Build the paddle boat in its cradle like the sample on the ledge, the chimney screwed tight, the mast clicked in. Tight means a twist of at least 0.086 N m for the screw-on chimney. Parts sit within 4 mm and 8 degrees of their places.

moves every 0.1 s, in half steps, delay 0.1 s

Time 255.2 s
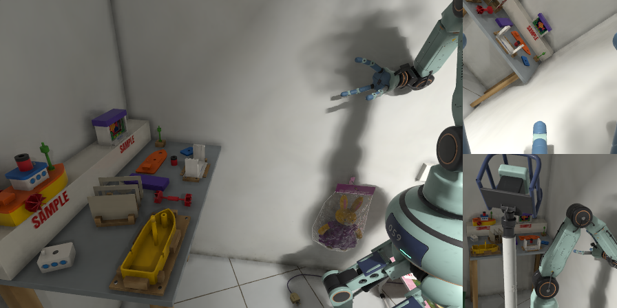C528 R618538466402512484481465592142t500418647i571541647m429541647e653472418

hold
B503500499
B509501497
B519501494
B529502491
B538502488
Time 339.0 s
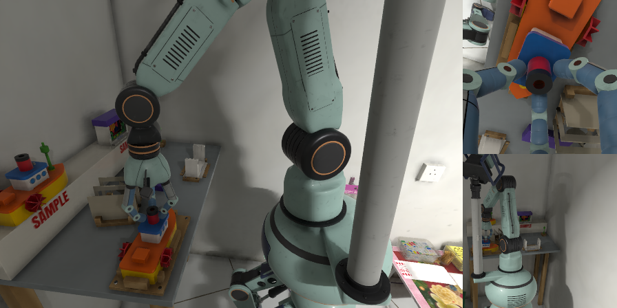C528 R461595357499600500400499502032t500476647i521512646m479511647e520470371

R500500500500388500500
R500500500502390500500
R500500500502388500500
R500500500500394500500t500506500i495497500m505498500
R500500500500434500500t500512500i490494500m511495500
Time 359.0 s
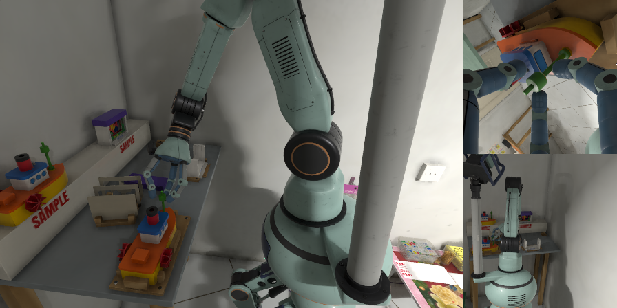C528 R463596372483577439585543530031t500476647i520511646m479512646e513474386

R507454523500502504500
R507440521503504510500t500494500i506504500m495503500
R508430513504504514500t500482500i516510500m485509500
R505422507504506518500t500480500i517510500m483510500
R502428502502506518500m487508500
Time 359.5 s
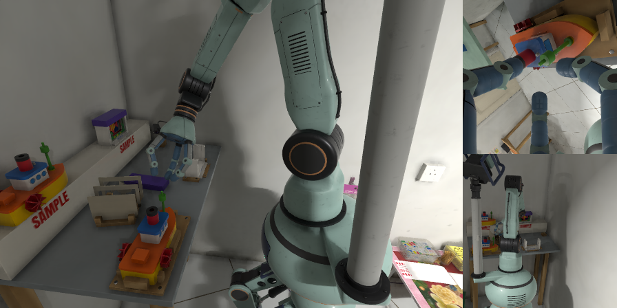C528 R465582378476577441583548529045t500469647i526515646m474515647e526468381

R502438500502506518500
R502456500501504512500
R500474500501502508500
R498488500
hold
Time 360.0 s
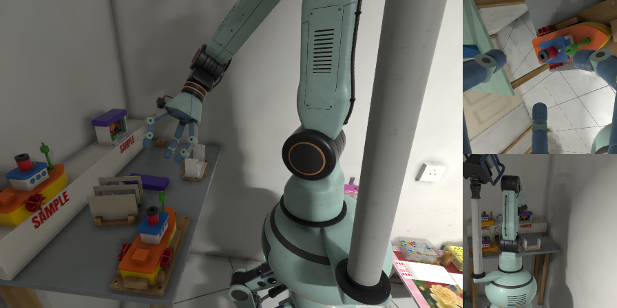C528 R465568378463575445577558527073t500455647i538522646m461522647e540465372

hold
hold
hold
hold
hold
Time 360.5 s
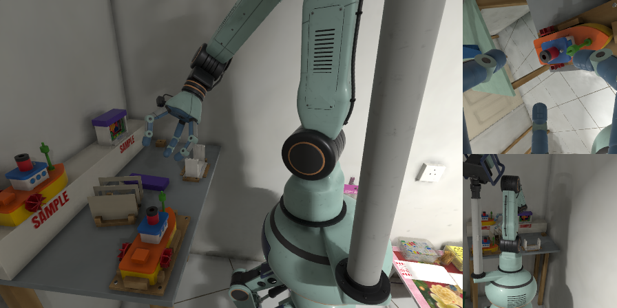C528 R465567378463575444577558527074t500455647i538522646m461522647e541465372

hold
hold
hold
hold
hold
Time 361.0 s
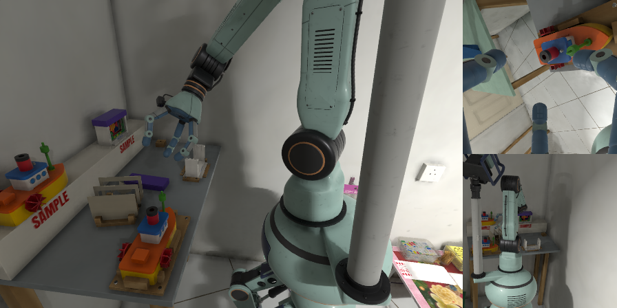C528 R465567378463575444577558527074t500455647i538522646m461522647e541465372

done
